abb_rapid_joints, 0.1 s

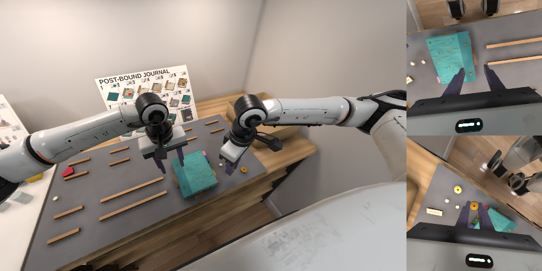R joints 76 58 -83 129 -100 90 -137, 346 -214 80, 1 0 -100, -48 88 0, 23. L joints 79 11 -84 91 -101 92 -98, 430 -14 82, 1 -2 -100, -6 100 -2, 58. Torso joints 358. Base. Camera 145 -28 527, 64 -24 -73, -35 -94 0
T_ROB_R: MoveAbsJ [75.7,57.5,-83.4,129.1,-99.8,90.3,-137.3], vmax, fine, tool0;
T_ROB_R: g_MoveTo 23.3;
T_ROB_L: MoveAbsJ [78.9,11.4,-84.3,91.4,-101.0,92.4,-97.7], vmax, fine, tool0;
T_ROB_L: g_MoveTo 58.1;
Set_torso [357.6];
Set_base [0.0,0.0,0.0];

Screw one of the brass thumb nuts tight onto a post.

T_ROB_R: MoveAbsJ [76.6,50.4,-83.4,127.0,-99.0,92.1,-139.4], vmax, fine, tool0;
T_ROB_R: g_MoveTo 15.3;
T_ROB_L: MoveAbsJ [78.7,19.7,-83.8,96.0,-100.0,92.3,-101.2], vmax, fine, tool0;
T_ROB_L: g_MoveTo 22.2;
Set_base [-0.1,0.0,0.0];
